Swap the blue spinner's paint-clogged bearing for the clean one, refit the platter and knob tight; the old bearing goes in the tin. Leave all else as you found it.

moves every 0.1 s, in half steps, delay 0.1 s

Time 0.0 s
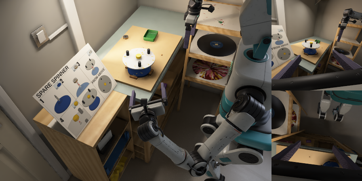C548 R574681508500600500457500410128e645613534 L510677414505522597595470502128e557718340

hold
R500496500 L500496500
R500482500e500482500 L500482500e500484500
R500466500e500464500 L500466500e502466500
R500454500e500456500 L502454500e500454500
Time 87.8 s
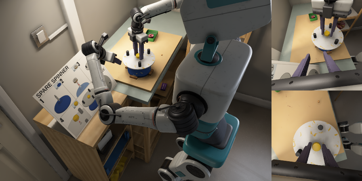C548 R500700500500600500565500424043e572623517 L467687477529577557589500455054e470675379

R500500500500390500500
R500500500500392502500
R500502500500392502500
R500500500500390500500e500506502
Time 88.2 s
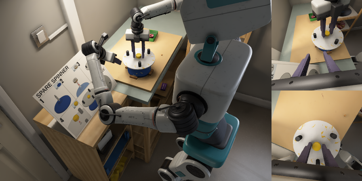C548 R500700500500600500600500495043e573627519 L467687477529577557589500455054e470675379

R500500500502390500500
R500500500502390500500
R500500500500392500500
R500500500500392500500
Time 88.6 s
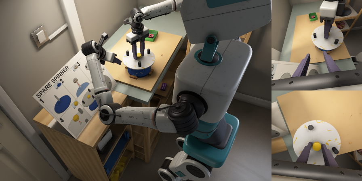C548 R500700500500600500571500570043e572629519 L467687477529577557589500455054e470675379

R500500500500390500500
R500500500500390500500
R500500500500392500500e500502500
R500500500500392500500
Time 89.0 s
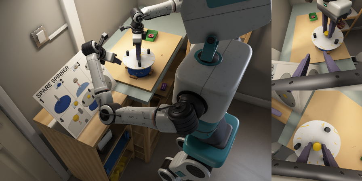C548 R500700500500600500497500600043e572632520 L467687477529577557589500455054e470675379

R500500500500390500500
R500500500500390500500
R500500500500390500500
R500500500500392500500
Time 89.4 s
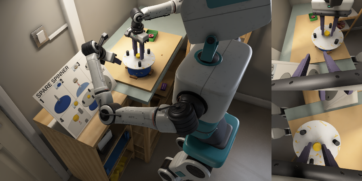C548 R500700500500600500419500558043e572634520 L467687477529577557589500455054e470675379

R500502500500392500500e498502500
R500500500500390500500
R500498500500390500500
R500500500500392500500
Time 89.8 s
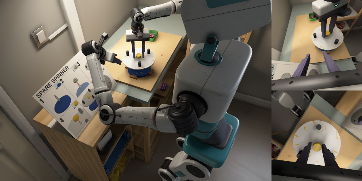C548 R500700500500600500400500490043e572634520 L467687477529577557589500455054e470675379

R500502500500392500500
R500500500500390500500
R500500500500390500500
R500500500500392500500e500500500
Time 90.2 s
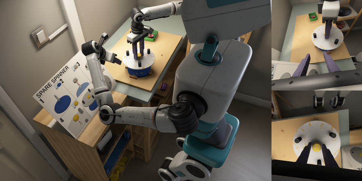C548 R500700500500600500440500420043e572637521 L467687477529577557589500455054e470675379

R500500500502398500500
R500500500502436500500
R500500500500478500500
hold
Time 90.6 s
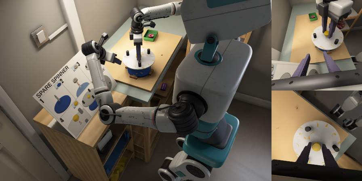C548 R500700500500600500503500400043e572637521 L467687477529577557589500455054e470675379

R500500500500500500476
hold
hold
hold
